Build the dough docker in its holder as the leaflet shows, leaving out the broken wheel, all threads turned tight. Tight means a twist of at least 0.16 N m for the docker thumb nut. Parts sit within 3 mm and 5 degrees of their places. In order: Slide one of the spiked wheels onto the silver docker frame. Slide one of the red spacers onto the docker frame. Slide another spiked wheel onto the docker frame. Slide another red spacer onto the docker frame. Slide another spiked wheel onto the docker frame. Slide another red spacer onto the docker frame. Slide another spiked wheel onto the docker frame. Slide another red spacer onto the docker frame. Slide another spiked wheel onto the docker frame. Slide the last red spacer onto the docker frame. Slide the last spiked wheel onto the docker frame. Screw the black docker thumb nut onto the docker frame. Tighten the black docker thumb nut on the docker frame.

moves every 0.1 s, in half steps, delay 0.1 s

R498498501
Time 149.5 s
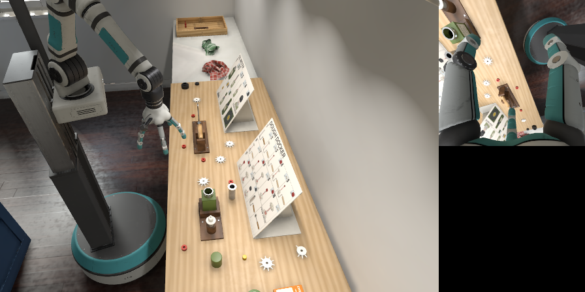C542 R440688481500600500465500594158t500410647i585472647m553573647r447573647l415472647e372561521

R505502506t500504500i496501500m498497500r502497500l504501500
R515508517t500507500i493502500m496494500r504494500l507502500
R531518534t500510500i491503500m494492500r506492500l509503500
R548528550500504500500t500510500i491503500m494492500r506492500l509503500
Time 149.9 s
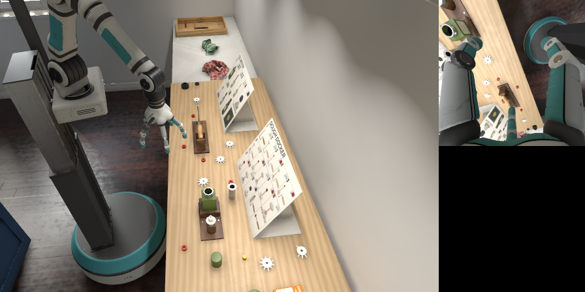C542 R443689484499600500465500594153t500416647i580474647m550568647r450568647l420474647e373562521

R560536562500508500500t500509500i490503500m494492500r506492500l510503500
R564538570500510500500t500506500i490504500m494491500r506491500l510504500
R566538571501512497500t500505500i490504500m494491500r506491500l510504500
R565538569501516497500t500505500i490504500m494491500r506491500l510504500
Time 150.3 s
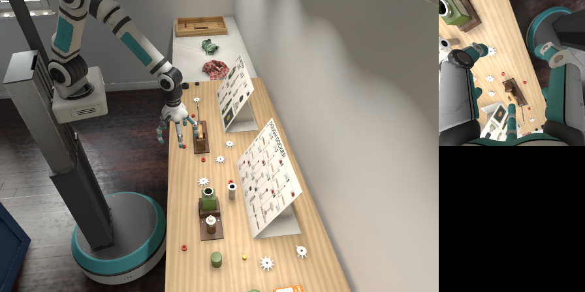C542 R456697498499600499471500596128t500427647i568478647m542558647r458558647l432478647e383566523

R564538570502520499500t500506500i490503500m493491500r506491500l510503500
R565538569502520499500t500507500i489503500m493491500r507491500l511503500
R565538569499522498500t500508500i489503500m493491500r507491500l511503500
R565538569499524498500t500509500i489503500m493491500r507491500l511503500
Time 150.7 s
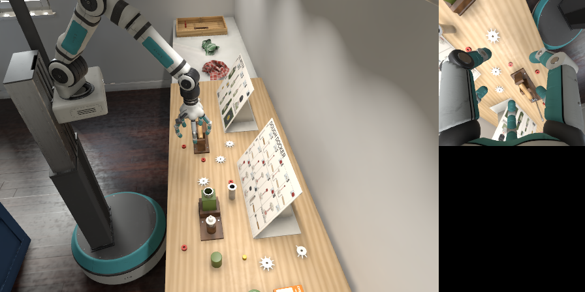C542 R471706513499600500485500599105t500434647i556482647m534547647r466547647l444482647e396573527

R564536570502524499500t500509500i489504500m493491500r507491500l511504500
R564538570502524499500t500509500i489504500m493491500r507491500l511504500
R565538569501522497500t500509500i489504500m493490500r507490500l511504500
R565540569501522497500t500510500i494502500m497495500r503495500l506502500
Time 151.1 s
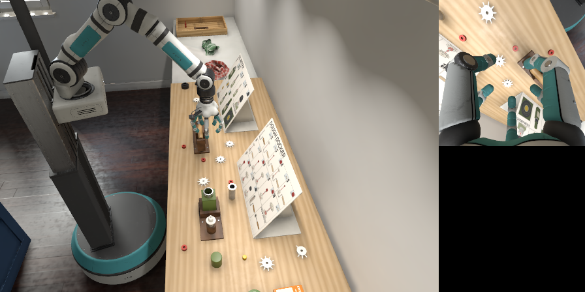C542 R485715529499600500503500600080t500445647i543486647m526536647r474536647l457486647e408583533

R563544568501522497500t500510500i495502500m497495500r503495500l505502500
R559550565500520500500t500511500
R557558560500516500500t500506500
R551568553501514497500t500506500
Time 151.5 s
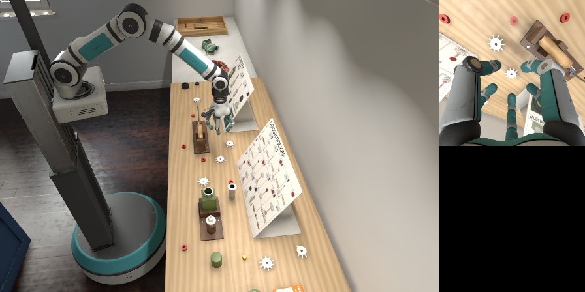C542 R500725543499600499519501598063t500458647i537488647m522531647r477531647l463488647e419597540

R539576541501510497500t500504498i494501498m497496498r503496498l506501498
R527582529501506497500t500502500i499500500m500500499r500500499l501500500
R517572517r500501500
R507552506m501502501
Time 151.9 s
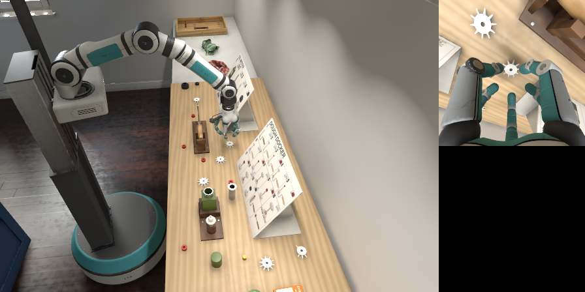C542 R508743552499600500526501597057t500462646i534489646m521529646r479529646l466489646e427615545

R500528500
R497510499
hold
hold
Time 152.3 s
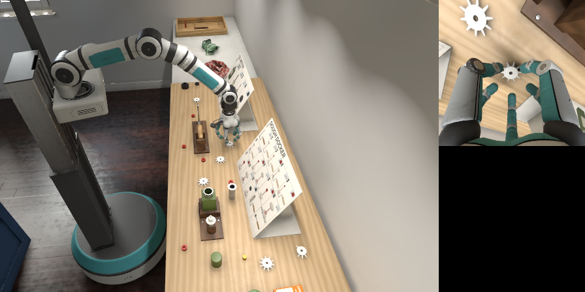C542 R508748552500600500525500597059t500462647i535489647m522530647r478530647l465489647e429621545

hold
hold
R497496499
R496496497
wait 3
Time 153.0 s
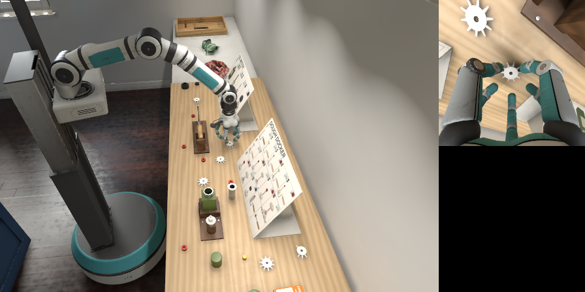C542 R508748552500600500525500597059t500462647i535489647m522530647r478530647l465489647e429621545

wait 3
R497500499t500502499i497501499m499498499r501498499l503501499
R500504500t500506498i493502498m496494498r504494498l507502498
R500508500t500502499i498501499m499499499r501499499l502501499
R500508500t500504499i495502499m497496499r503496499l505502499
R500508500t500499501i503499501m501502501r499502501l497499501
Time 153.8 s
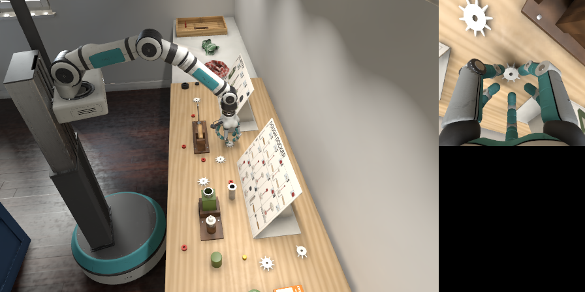C542 R508750552500600500525500597052t500466646i531490646m520527646r480527645l469490646e429622545

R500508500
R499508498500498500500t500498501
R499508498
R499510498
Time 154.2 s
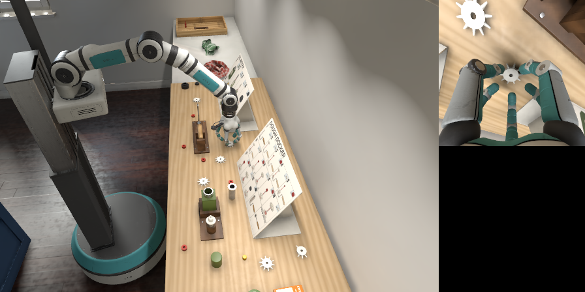C542 R509752552500600500524500597054t500465647i533489646m520528646r480528646l467489646e430624545

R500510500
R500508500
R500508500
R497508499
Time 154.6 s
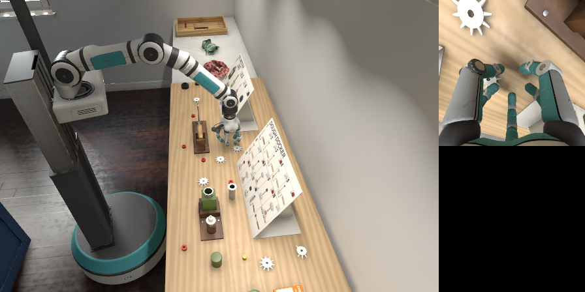C542 R509754552500600500524500597054t500465647i533489646m520529646r480529646l467489647e430627545

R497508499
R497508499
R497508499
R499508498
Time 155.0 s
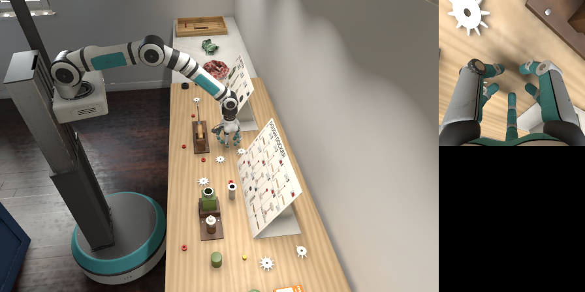C542 R509756552499600500524500597054t500465647i533489646m520529646r480529646l467489647e431629545

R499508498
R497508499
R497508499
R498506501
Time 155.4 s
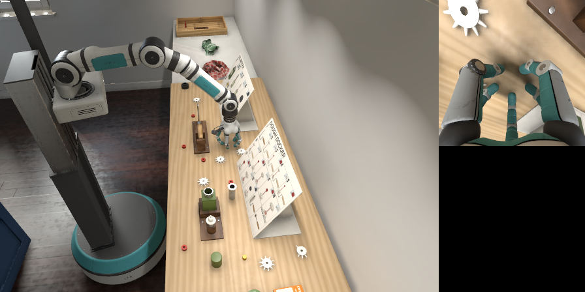C542 R509759552500600500524500597054t500465647i533489646m520529646r480529646l467489647e431630545

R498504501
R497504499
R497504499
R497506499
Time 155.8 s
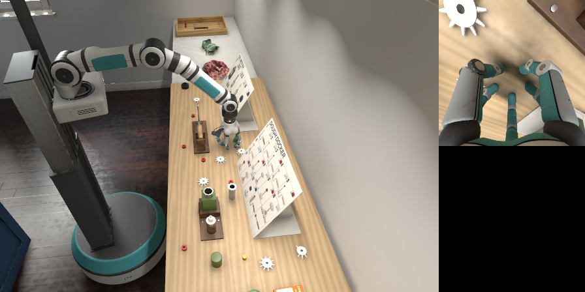C542 R509760552500600500524500597054t500465647i533489646m520529646r480529646l467489646e431632545

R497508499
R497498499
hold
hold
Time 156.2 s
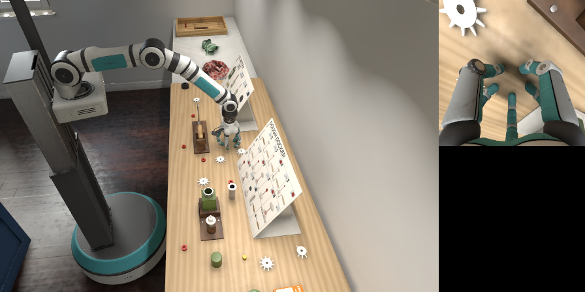C542 R509760552500600500525500597055t500465647i534489646m521529646r480529646l467489646e431632545

hold
hold
hold
R497486499t500498500i502499500m501502500r498502500l497499500
R499472498l496499500
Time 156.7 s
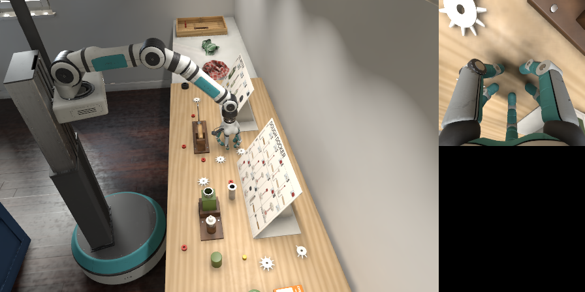C542 R509760552500600500524500597055t500465647i534489647m521529646r480529646l467489646e431632545

R505456491m501501500l498499500
R512450483500502500500
R528458469
R538476458500502500500
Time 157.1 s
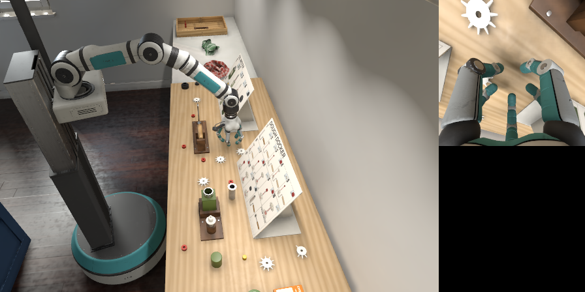C542 R511751550500600500525500597059t500463647i536488647m522530646r478530646l464488646e430626544

R543490451
R544496453500502500500
R533498462
R521498475
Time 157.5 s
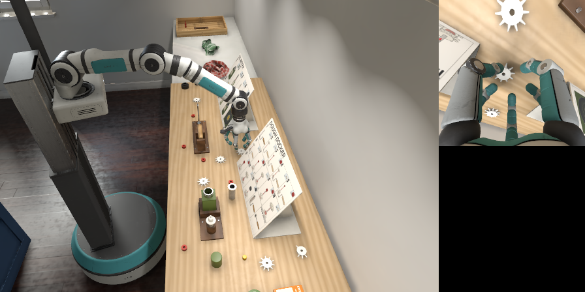C542 R521749540499600500527500596059t500463647i536488647m522530646r478531646l464488646e432635539

R509496487
R501498497
hold
hold
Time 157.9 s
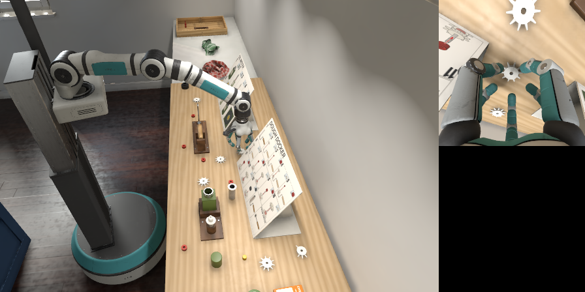C542 R523749538500600500527500596059t500463647i536488647m522530646r478531646l464488646e432640538

R497498499
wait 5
R500510500t500502500i498501500m499499500r501498500l502501500
R500524500t500504499i495502499m497496499r503497499l505502499
R497538499t500501500i499500500m500499500r500500501l501500500
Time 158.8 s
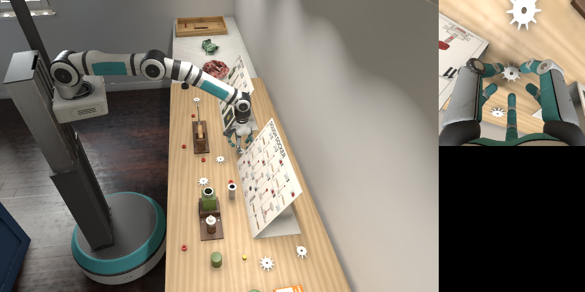C542 R524750538500600500527500596058t500463647i535488647m522530646r478530646l464488646e432641538

R500540500t500501500i498500500m499499500r501499500l501500500
R499534498t500499501i501500501m501501501
R497522499t500501500i499500500m500499500r501499500
R497510499t500504500i496502500m497496500r503496500l504502500
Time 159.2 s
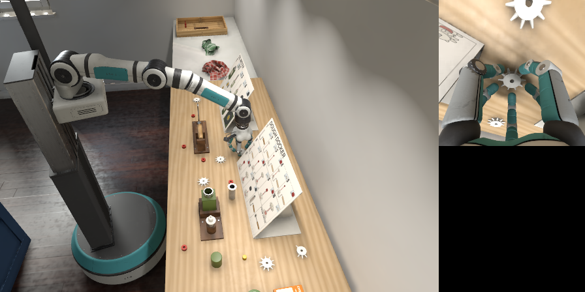C542 R524758538499600500527500596054t500465647i533489647m520528646r479529646l466489646e432652538

R496504502t500508500i492503500m495493500r504494500l507503500
R498500501t500510500i490503500m494492500r506492500l510503500
Rt500511500i489504500m493491500r507491500l511503500
Rt500506500r505493500
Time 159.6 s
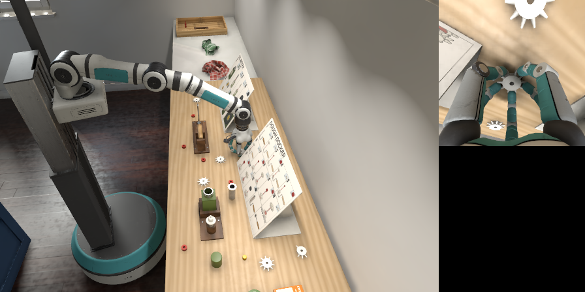C542 R524760538500600500527500596041t500472647i527491647m517523647r483524647l472491646e432654538

Rt500506498i492503497m495493497r504494497l507502497
Rt500510495i486504492m491488492r508489493l513504493
Rt500513493i482506489m489484489r510486490l517505490
R496498500i483505491m490485491r510487492
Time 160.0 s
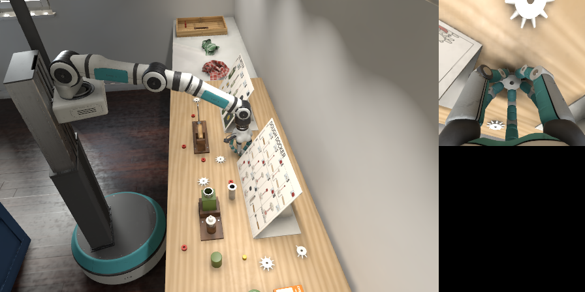C542 R524760538500600500527500596031t500477647i522493647m514519647r486519646l477493646e431654538

R496482500l516505492
R496460500r509488493
R493430503500502500500
R486408509500504500500
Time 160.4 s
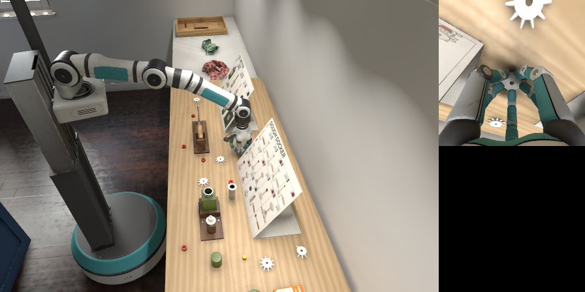C542 R524756538500600500527500596029t500478646i522493646m513519646r487518646l478493646e432648538

R474398521500504500500
R462400533501504502500
R451410545501508502500
R441422554500510500500
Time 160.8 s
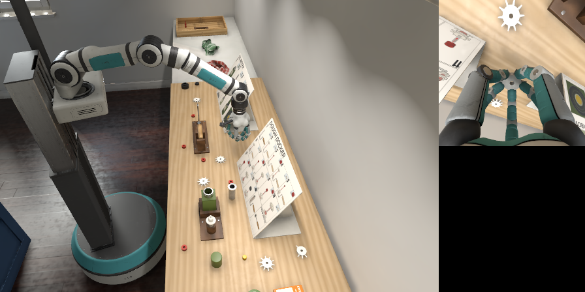C542 R519736542500600500530500596029t500478646i522493646m513519646r487518646l478493646e430623540

R432438563500508500500
R426450568501510502500
R423460571501510502500
R421466572501510502500
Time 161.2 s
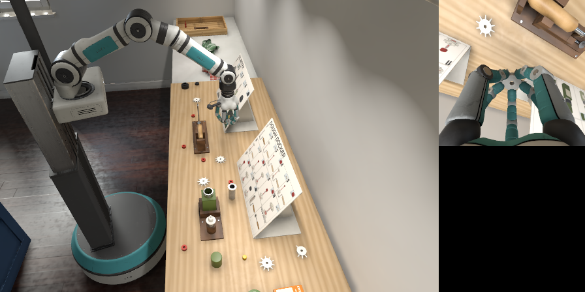C542 R505722555501600500537500593029t500478646i522493646m513519646r487518646l478493646e421601546

R421470572501510502500
R421470572501508502500
R421472572501508502500
R421474572501506502500
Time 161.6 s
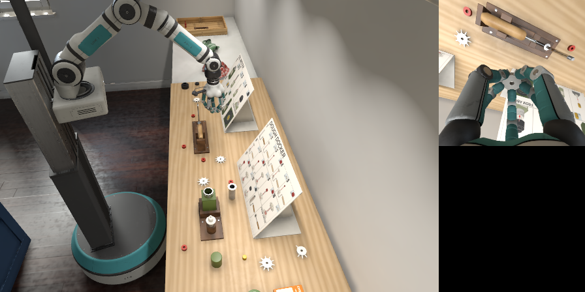C542 R488715571500600500543500590029t500478646i522493646m513519646r487518646l478493646e411588553

R423478571501504502500
R429482566
R444488550
R463492530
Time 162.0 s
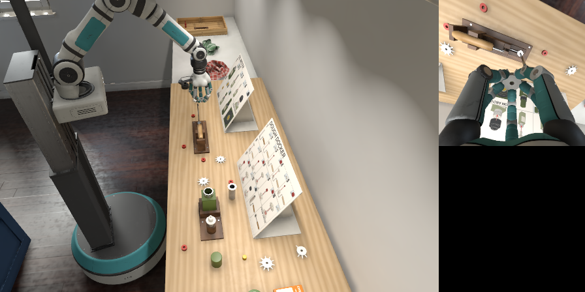C542 R472711587500600500546500589029t500478646i522493646m513519646r487518646l478493646e401580560

R482496513
R495496503500502500500
hold
R498498496
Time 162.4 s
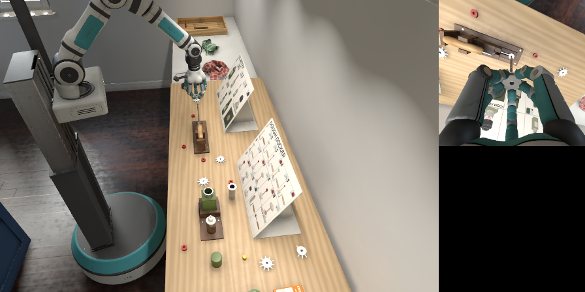C542 R467710592500600500547500588029t500478646i522493646m513519646r487518646l478493646e398578562

hold
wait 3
R499500498
R501504497
R501508497
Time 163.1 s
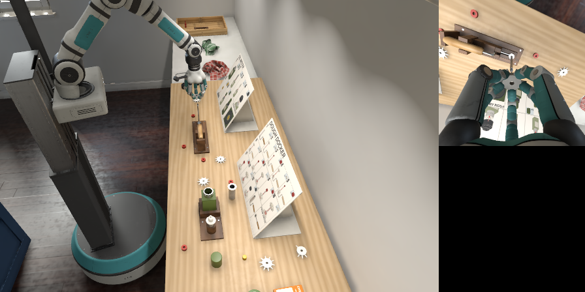C542 R467710592500600500547500588029t500478646i522493646m513519646r487518646l478493646e398578562

R501510497
R499508498
R499508498
R501508497
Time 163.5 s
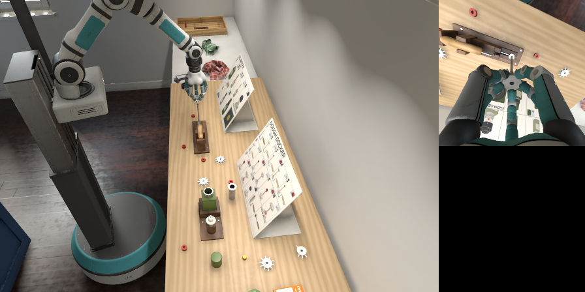C542 R467713592500600500547500588029t500478646i522493646m513519646r487518646l478493646e400579562

R501508497
R498508496
R498508496
R498510496
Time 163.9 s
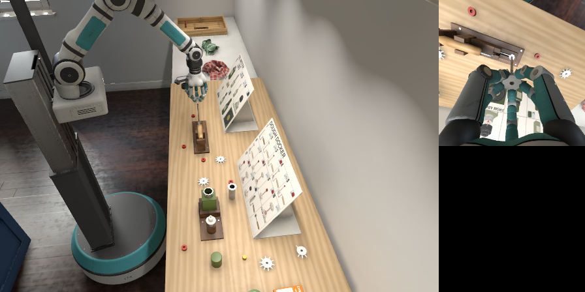C542 R468715592500600500547500588029t500478646i522493646m513519646r487518646l478493646e401580563

R499510498
R497508499
R498508496
R498508496
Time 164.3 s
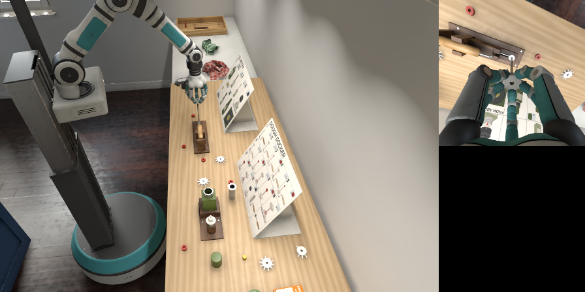C542 R468717592500600500547500588029t500478646i522493646m513519646r487518646l478493646e402582563

R498508496
R499508498
R499508498
R499508498
